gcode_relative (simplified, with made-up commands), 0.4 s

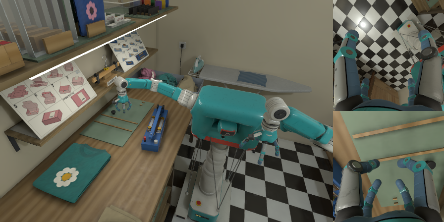R 86 -712 955, 0 -1 -100, -83 -56 1, 48, tips 0 -31 123, 31 0 123, 0 30 123, -30 0 123. L 399 130 1164, 1 0 -100, 0 -100 0, 126, tips 0 73 123, 73 0 123, 0 -73 123, -73 0 123. Base. Camera 1088 -87 1773, -78 -23 -58, -31 95 4

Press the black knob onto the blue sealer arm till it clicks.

T1 G91 G1 X-0.3 Y0.2 Z0.0 A0.0 B0.0 C0.0 S48.0
T2 G91 G1 X-0.5 Y0.0 Z0.2
M100 (base) -44.7 0.0 0.0
